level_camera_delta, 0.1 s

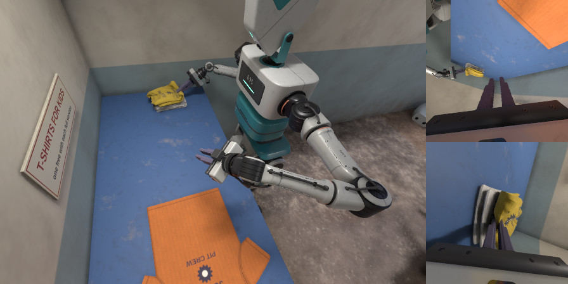R -169 796 1119, -76 54 -37, -49 -84 -24, 7. L 2 587 442, -52 59 61, -53 34 -78, 16. Base. Camera 858, 6 76 65, 100 -8 0

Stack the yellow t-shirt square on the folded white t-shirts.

R503502502498501504498 L500500500
